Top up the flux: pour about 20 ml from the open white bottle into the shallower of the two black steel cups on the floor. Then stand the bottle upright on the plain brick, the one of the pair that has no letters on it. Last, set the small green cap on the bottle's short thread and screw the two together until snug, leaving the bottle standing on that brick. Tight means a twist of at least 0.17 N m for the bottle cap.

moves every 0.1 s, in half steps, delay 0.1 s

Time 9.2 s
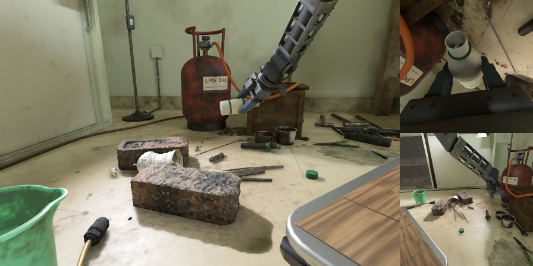C516 R535537468447570548511561422054e573435374

hold
hold
hold
hold
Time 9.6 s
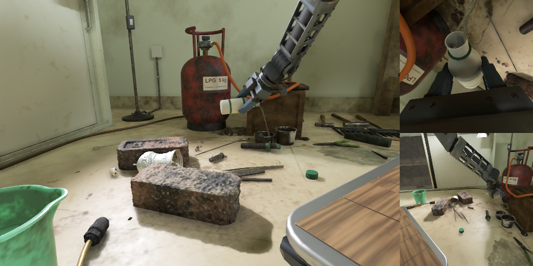C516 R535537468446569548510562422054e573435374

hold
hold
hold
hold
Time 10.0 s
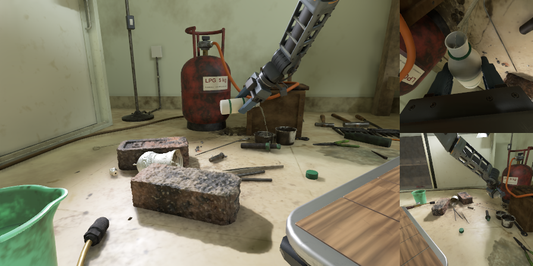C516 R535537468446569548510562422054e573435374

hold
hold
hold
hold
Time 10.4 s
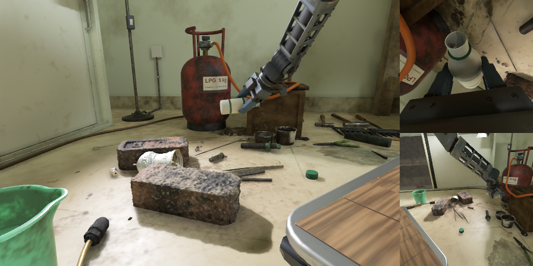C516 R535537468446569548510562422054e573435374

hold
hold
hold
hold
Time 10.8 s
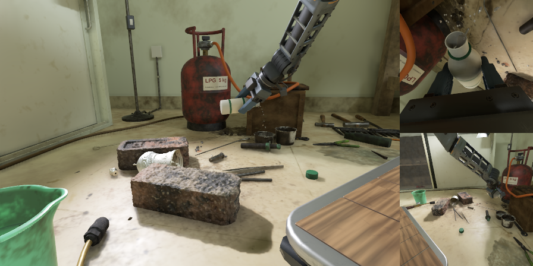C516 R535537468446569548510562422054e573435374

hold
hold
R501496498
R501502498501500494500
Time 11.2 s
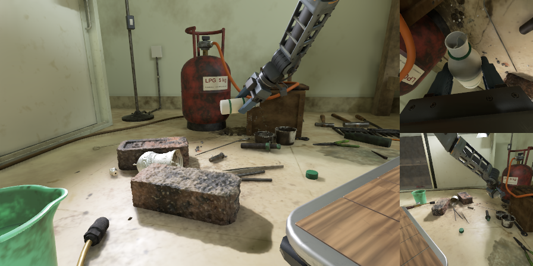C516 R535537468446569548510562422054e573435374

R501508498501500483500
R503514499501500474500
R507516499501500470500
R511516500502500466500
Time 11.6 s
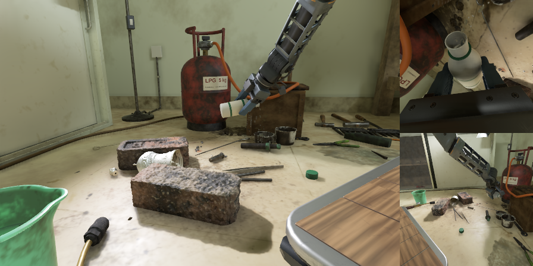C516 R536540467454575548517561422054e571435372

R515514500502500466500
R517504501501502468500
R519492502501502468500
R523486502501500468500
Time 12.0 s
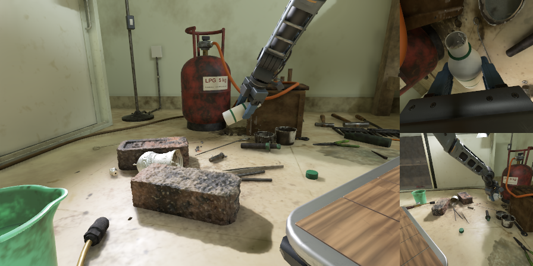C516 R538543468474583549531556423054e568435372

R523486502501500468500e478502486
R519486502502502477500e482500492
R513488501502502486500e489500495
R509494500501500494500e496500498
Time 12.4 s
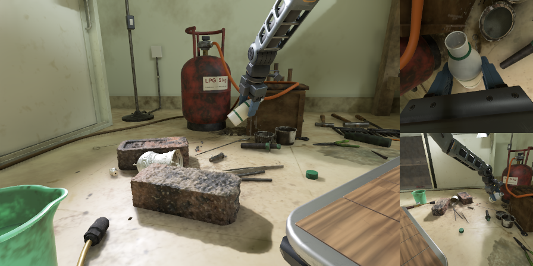C516 R543541468492586550542548424054e564436368

Re499500502
hold
hold
hold
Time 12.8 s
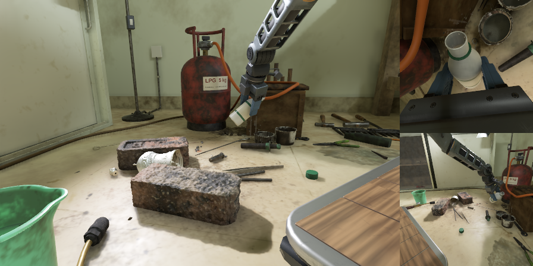C516 R544540468495586550544547424054e564436368

hold
hold
hold
hold
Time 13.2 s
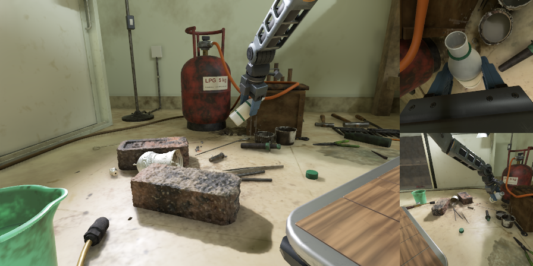C516 R544540468495586550544547424054e564436368

hold
hold
hold
hold
